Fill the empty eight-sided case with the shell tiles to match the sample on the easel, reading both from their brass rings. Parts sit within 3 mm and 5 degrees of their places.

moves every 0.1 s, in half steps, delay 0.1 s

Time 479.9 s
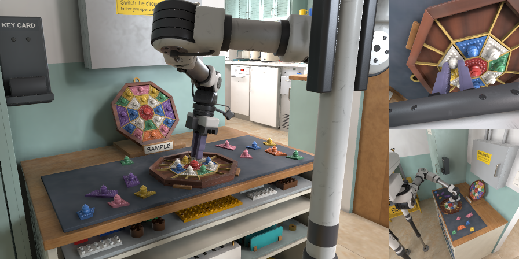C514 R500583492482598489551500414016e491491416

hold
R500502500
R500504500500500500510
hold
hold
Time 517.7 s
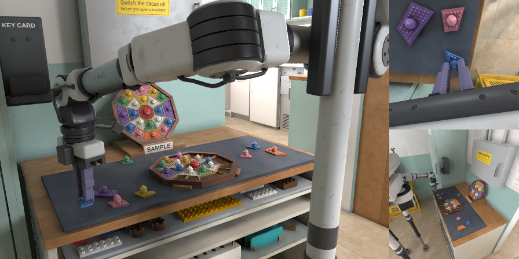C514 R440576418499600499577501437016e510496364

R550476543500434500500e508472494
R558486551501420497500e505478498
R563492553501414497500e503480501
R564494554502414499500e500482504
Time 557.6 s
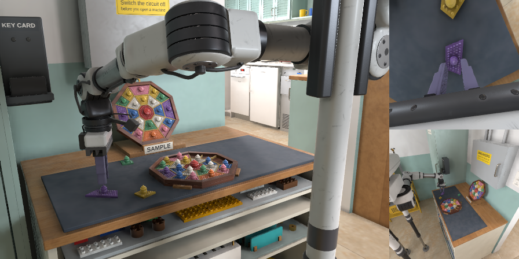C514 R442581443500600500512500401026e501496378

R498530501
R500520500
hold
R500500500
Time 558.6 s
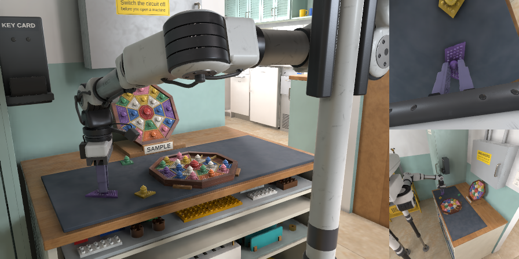C514 R442585443500600500512500401016e500498379

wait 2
R500484500
R503466501500498500500
R509452505500494500500
R518452511500486500500
R538452527500466500500
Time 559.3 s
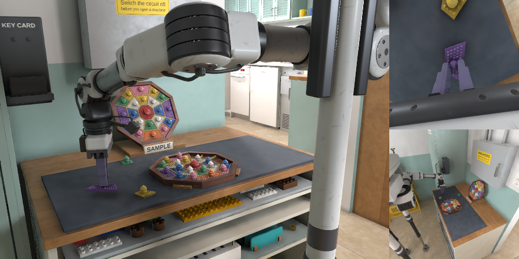C514 R443577444499600500517500401016e501494378

R565456541501444497500
R589468556501426497500
R602482566499414498500
R612492572499406498500
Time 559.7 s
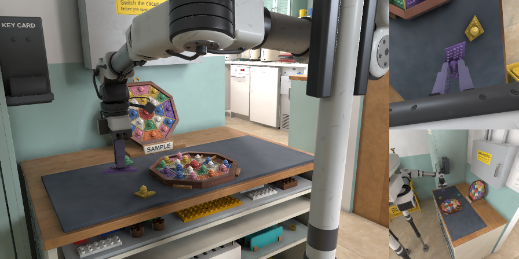C514 R460570454500600500560500420016e502485379

R612494572500404500500
R612496572502404499500
R612498572502404499500
R612502572502404499500
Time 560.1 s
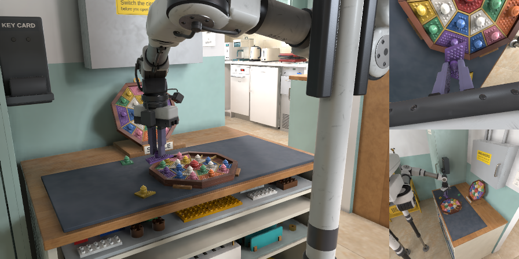C514 R480569467499600500594501467016e501478386

R611506571499404498500e482484563
R611508571501404497500
R608510570502406499500e482498581
R596510562500416500500e478522569
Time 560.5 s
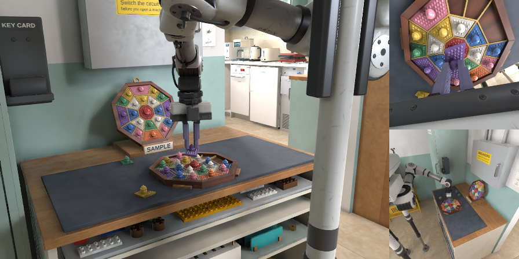C514 R505571483499600500591501540016e497475401

R580512552500430500500e480534562
R553520535500452500500
R531526521502472499500
R512532508502488499500
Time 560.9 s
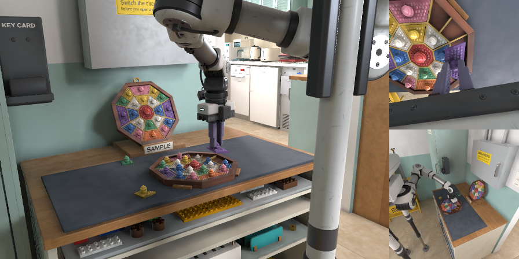C514 R517574491499600500572501569016e494480411

R503530503
R500520500
hold
hold
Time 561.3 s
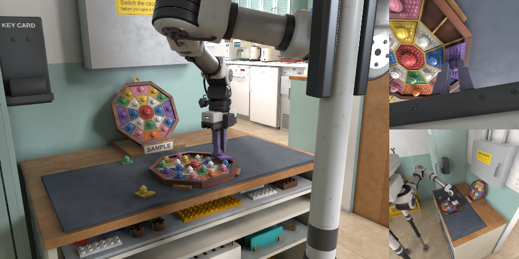C514 R518579491499600500570500572016e493483412

hold
R498502501
R498506501
R498512501
R500514500
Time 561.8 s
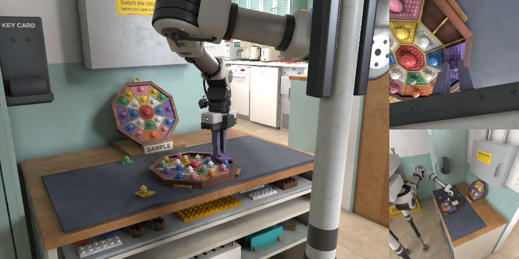C514 R518580491499600500570500572016e493483413

R500514500
R500514500
hold
hold
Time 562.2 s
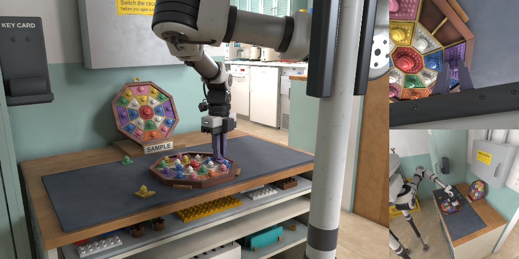C514 R518583491499600500570500572016e493485413

hold
R500500500
R500502500499500498510
hold
hold
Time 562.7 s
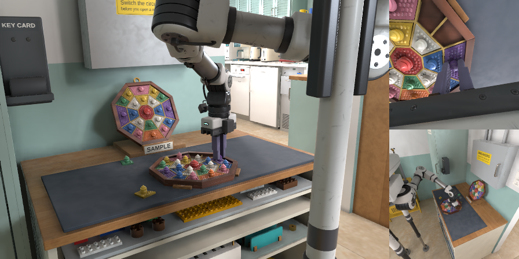C514 R518583491500600500570500572016e493485413

hold
hold
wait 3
R500484500
R497466499
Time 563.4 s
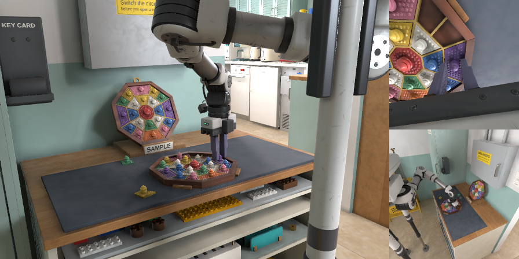C514 R518582491500600500570500572026e493485413

R491456500
R481460502
R454472505500502500500
R427484509500504500500
